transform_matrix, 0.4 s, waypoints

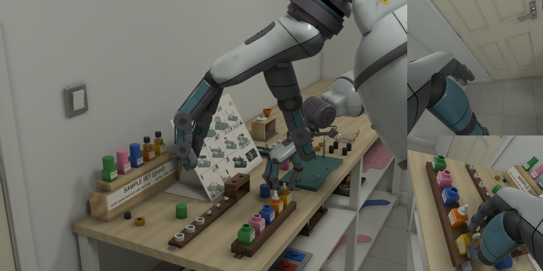R 539 -461 84, 0 0 -100, 96 29 0, 22, tips 21 38 153, 34 81 154, 9 79 154. L 699 398 517, 0 0 -100, -100 0 0, 119, tips 21 14 152, 30 -130 154, 6 -130 154. Base. Camera 731 994 733, 4 -95 -31, -100 -3 -3
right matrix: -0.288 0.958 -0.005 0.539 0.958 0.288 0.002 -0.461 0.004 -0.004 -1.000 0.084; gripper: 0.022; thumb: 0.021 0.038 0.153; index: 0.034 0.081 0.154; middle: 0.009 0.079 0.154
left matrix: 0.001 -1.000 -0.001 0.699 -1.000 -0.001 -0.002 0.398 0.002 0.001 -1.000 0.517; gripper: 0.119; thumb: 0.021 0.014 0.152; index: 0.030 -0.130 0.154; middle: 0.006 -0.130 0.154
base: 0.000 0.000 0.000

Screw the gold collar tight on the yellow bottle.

right matrix: 0.232 0.973 -0.001 0.539 0.973 -0.232 0.002 -0.460 0.002 -0.001 -1.000 0.083; gripper: 0.007; thumb: 0.024 0.060 0.146; index: 0.032 0.070 0.151; middle: 0.008 0.069 0.150
left matrix: 0.001 -1.000 -0.001 0.699 -1.000 -0.001 -0.002 0.398 0.002 0.001 -1.000 0.518
